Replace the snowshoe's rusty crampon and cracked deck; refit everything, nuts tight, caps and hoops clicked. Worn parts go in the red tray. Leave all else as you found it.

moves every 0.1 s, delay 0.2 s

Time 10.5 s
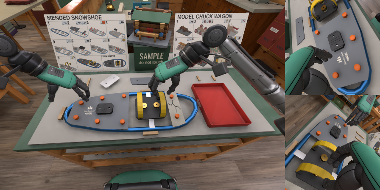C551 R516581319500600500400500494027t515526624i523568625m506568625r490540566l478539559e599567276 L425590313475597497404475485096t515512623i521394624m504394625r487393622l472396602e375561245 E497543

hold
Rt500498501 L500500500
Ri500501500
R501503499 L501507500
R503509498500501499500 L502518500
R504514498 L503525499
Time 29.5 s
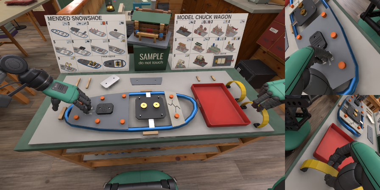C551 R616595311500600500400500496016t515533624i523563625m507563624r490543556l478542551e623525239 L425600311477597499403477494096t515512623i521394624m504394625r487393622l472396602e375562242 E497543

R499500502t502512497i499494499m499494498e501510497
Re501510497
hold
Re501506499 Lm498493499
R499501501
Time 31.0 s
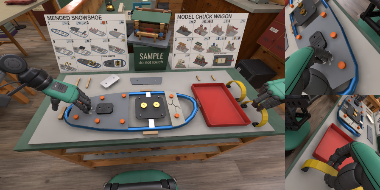C551 R616594311500600500400500496016t516532624i523563626m506563625r490543556l478542551e624533237 L425600311477597499403477494096t515512623i521394624m504394625r487393622l472396602e375563242 E497543

hold
Re500505500 Lm498493500e501502501
hold
hold
R499501501500499500500t500506498i500497499m500497499e499504501
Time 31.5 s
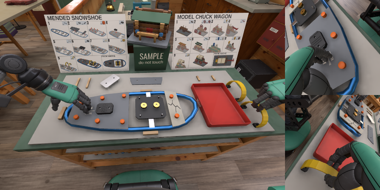C551 R616594311500600500400500496016t516532624i523563625m506563625r490543556l478542551e624536236 L425600311477597499403477494096t515512623i521394624m504394625r487393622l472396602e375562241 E497543

R499500501500498500500t501500500i500499500m500499500e499503501
Rt500499500i500501500m500501500e499502501
R500499502500499500500t500499500i500502500m500502500
R500500501500499500500t500498500i500503500m500503500
R500498501t500498500i500503500m500503500
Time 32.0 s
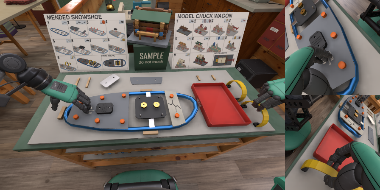C551 R616594311500600500400500494019t516530624i523564626m506564625r490543556l478542551e624536237 L425600311477597499403477494096t515512623i521394624m504394625r487393622l472396602e375562241 E497543

R499489501t500494500i500505500m500505500r500500503l501499503
R497480503499504500500r500499503l500499503
R484478506500512500500r500498507l501498506
R469482510500521500500t499498500r500500504l500499503e500506485
R453490513500529500500r500499503e499508480
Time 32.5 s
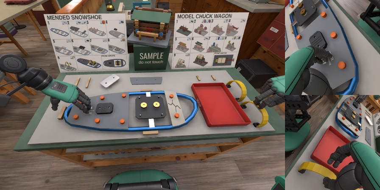C551 R614588311500600500400500500031t516524624i523570626m506570625r490541560l478540554e624536235 L425600311477597499403477494096t515512623i521394624m504394625r487393622l472396602e375562241 E497543

R443496516500534500500r500500502l500500502e499509481
R438500516500536500500e499506483
R438503513500536500500r500500502 Lm498493499
R439504511500536500500r500500502l501500502
R441504510501535500500
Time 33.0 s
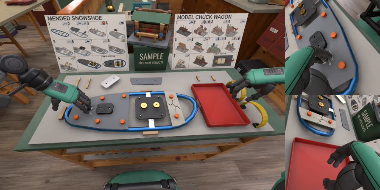C551 R587586318502600499416502555032t515524624i523570626m506570625r490541564l478539558e624540227 L425600311477597499403477494096t515512623i521394624m504393625r487393622l472396602e375563242 E497543

R443504508501534501500
R446504506501533501500r500499501
R449504505501532500500
R450505504501532499500 Lm498493500
R450505504501534499500
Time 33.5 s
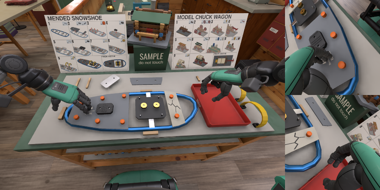C551 R559588321501600499462501592032t515524624i523570626m506570625r490540566l479539559e624536236 L425600311477597499403477494096t515512623i521394624m504393625r487393622l472396602e375563242 E497543

R450504503501536500500e475483579
R450503502501537500500e463480585
R452503500501537499500e448482585
R453504499500537499500e436486578 Lm498493501
R455504499500537499500e430492566
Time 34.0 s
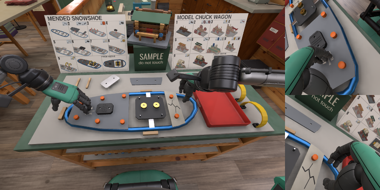C551 R533589322500600500523500597032t515524624i523570626m506570625r490540566l479539559e609528275 L425600311477597499403477494096t515512623i521394624m504393625r487393622l472396602e375563242 E497543

R457503498500537500500e427493552
R460504497500537500500e429486538
R462502496500537500500e431479526
R463501496500536499500e432478517
R465502496500536500500e437480509 Lm498493499
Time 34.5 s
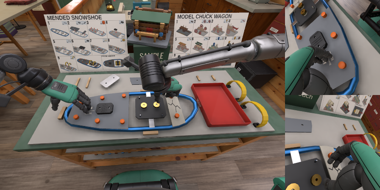C551 R512591320500600500578500563032t515524624i523570626m506570625r490540566l479539559e574521300 L425600311477597499403477494096t515512623i521394624m504393626r487393622l472396602e375563241 E497543

R468501497501535500500e446484503
R475500498501528500500e460491500
R487501499500515500500e480498500
Re495500500
R500501501499500501500 Lm498494500
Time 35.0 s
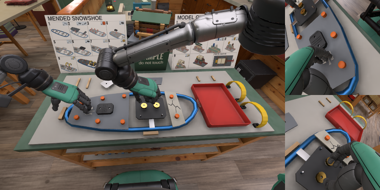C551 R499592318501600501599499517032t515524624i523570626m506570625r490540566l479539559e550514302 L425600311477597499403477494096t515512623i521394624m504393625r487393622l472396602e375563242 E497543

hold
R500501501
R499505501
R497515501500499500500
R496523501500498500500 Lm498494500
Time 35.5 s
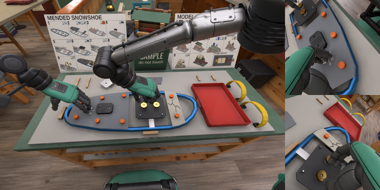C551 R498592318500600500599500516032t515524624i523570626m506570625r490540566l479539559e550515302 L425600311477597499403477494096t515512623i521394624m504393625r487393622l472396602e375562241 E497543

R497523502
R499517501
R499509501
hold
hold
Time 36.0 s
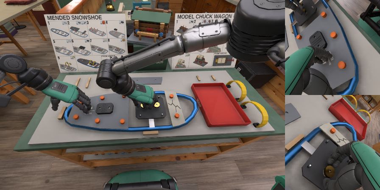C551 R497601317500600500598500518032t515524624i523570626m506570625r490540566l479539559e547520303 L425600311477597499403477494096t515512623i521394624m504393625r487393622l472396602e375562241 E497543

hold
R501500502t500505500i500494500m500496500
R501499502
Rt500505500i500494500m500496501
R500500501500499501500t500505500i500494500m500496501
Rt500499500i500494500m500495500
R500500502499495500500i500499499m500494499
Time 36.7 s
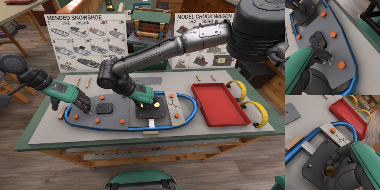C551 R497601318500600500598500518023t515527625i523564626m506566626r490540566l479539559e548519303 L425600311477597499403477494096t515512623i521394624m504393625r487393622l472396602e375562241 E497543

R500501502499478500500t501507498i500495498m500497498e505490498
R499501502500460500500t502520495i499491497m500494497r500500498l500500498
R499500501500449500500t503528491i498486496m500490496r500500497
R500500502500445500500t503529489i497486495m500489495r500500497l501500497e532492496
R500500502500444500500t502529489i497485495m500488495r500500497
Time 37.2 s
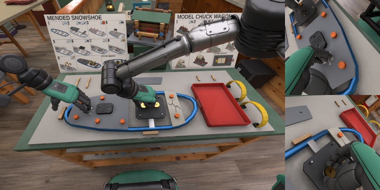C551 R497601318500600500584501554018t515529624i524562625m506563625r490540565l479539558e553515302 L425600311477597499403477494096t515512623i521394624m504393625r487393622l472396602e375563242 E497543

R500500503500444500500r500500497l501500498
R500501503500444500500r500500497l500500498e545490487
R500501503499445500500i497486495r500500497l500500498
R500501502499445501500
R501501502499444501500r500501497l500501498e547504479
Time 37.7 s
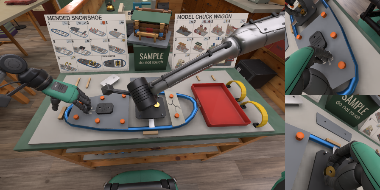C550 R497602318500600500500500600017t516529625i524561626m506562625r491540561l479540555e574511297 L424601312477597499403477494096t515512623i521394624m504393625r487393622l472396602e375563242 E497543

R501501502499446501500
R501502502499449501500e513483485
R500501503500460501500r499501499l500501498
R500500504500474501500
R500500503499482500500e479472497
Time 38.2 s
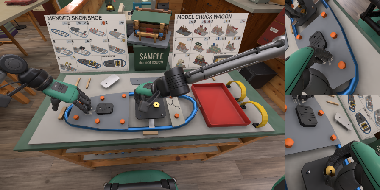C551 R497601317500600500419500558017t516530624i524561626m506562625r491541557l479541552e586505289 L425600311477597499403477494096t515512623i521394624m504394625r487393622l472396602e375563241 E497543

R500500505500485500500r500501499
R499501505500486500500e503505502
R499501504500485500500e525531504
R499501503499484501500t500529488r500502499e533546504 Lm499495501
R499501502499476500500e530559505 Le501501502
